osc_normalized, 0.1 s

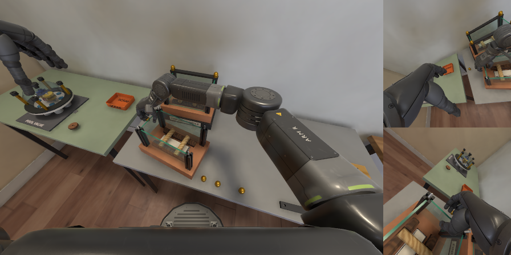R 487 201 181, -1 2 -100, 29 96 1, 33, tips 15 23 124, 21 72 125, 4 70 125, -13 69 121, -28 72 110. L 372 359 472, 0 0 -100, -100 0 0, 96, tips 15 12 123, 21 -106 124, 4 -106 125, -13 -107 122, -28 -104 102. Base. Head 0 51. Camera 70 4 649, 62 0 -79, 0 -100 0

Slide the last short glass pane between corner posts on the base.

[-0.009, -0.034, 0.072, 0.000, 0.001, -0.007, 0.29, 0.000, 0.000, 0.000, 0.000, 0.000, 0.000, 0.000, 0.000, 0.000, 0.000, 0.000, 0.000, 0.000, 0.000, 0.000, 0.000, 0.000, 0.000, 0.000, 0.000, 0.000, -1.00, 0.000, 0.000, 0.000, 0.000, 0.000, 0.000, 0.000, 0.000, 0.000, 0.000, 0.000, 0.000, 0.000, 0.000, 0.000, 0.000, 0.000, 0.000, 0.000, 0.000]
